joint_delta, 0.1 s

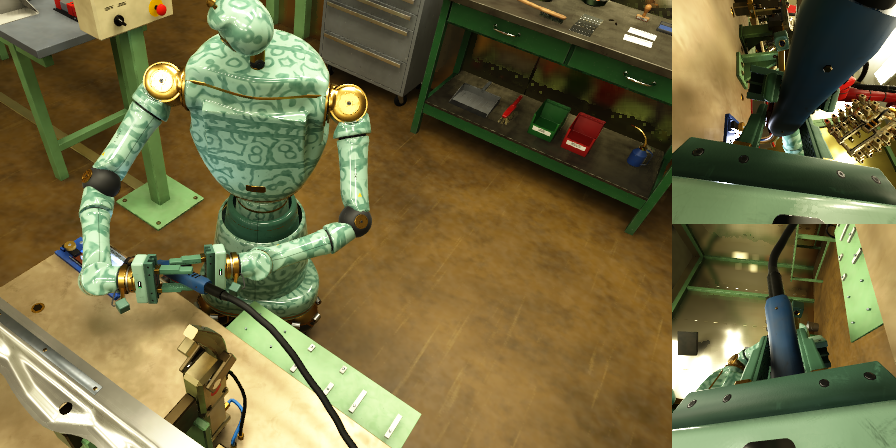R joints 55 31 -46 65 -65 91 -53, 558 -101 839, -11 99 4, 31 7 -95, 35. L joints 53 15 -72 84 2 15 -78, 529 -142 824, 34 -93 10, -34 -2 94, 43. Torso joints 206. Base. Camera 1319 173 1824, -71 5 -70, -4 99 11

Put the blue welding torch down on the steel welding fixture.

R498498502502503498501465 L502505500506501497503494 B500500500
